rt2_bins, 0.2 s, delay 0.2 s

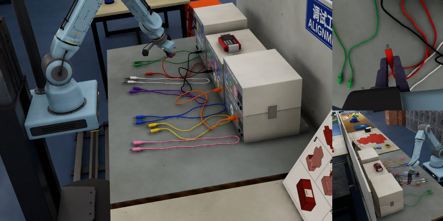R 536 227 85, 35 20 -92, 49 -87 -1, 11. Base. Camera 380 -1637 889, 5 86 -51, 99 -13 -11

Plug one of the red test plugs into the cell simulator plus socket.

0 160 126 119 129 130 94 255 128 128 128
